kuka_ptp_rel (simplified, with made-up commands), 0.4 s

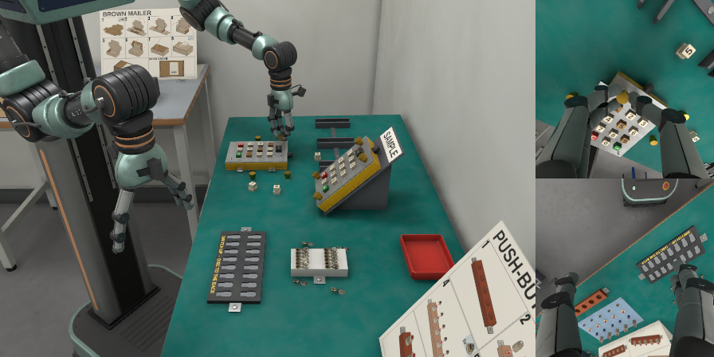R joints 14 -7 100 -7 -114 -91, 475 -204 202, 0 0 -100, 0 100 0, 126, tips 0 -75 146, 12 74 147, -12 74 147. L joints -21 36 102 34 -78 164, 309 405 62, 0 0 -100, 92 -39 0, 8, tips 0 13 146, 12 -12 146, -12 -12 147. Torso joints 889. Base. Camera 1030 -571 679, -53 66 -54, 80 61 -4

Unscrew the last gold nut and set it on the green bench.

L: PTP_REL {A1 -2.54, A2 5.63, A3 -0.14, A4 4.98, A5 3.27, A6 -25.83}
L: GRIP(0.0)
